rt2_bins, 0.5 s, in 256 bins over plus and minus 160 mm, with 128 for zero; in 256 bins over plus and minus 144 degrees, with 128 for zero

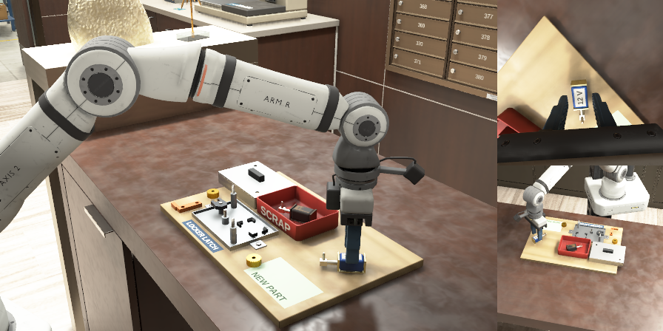R 471 -506 56, 0 0 -100, -88 -47 0, 37. Camera -272 -832 560, 74 53 -40, 57 -82 -2

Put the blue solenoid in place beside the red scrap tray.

0 129 127 116 128 128 128 169
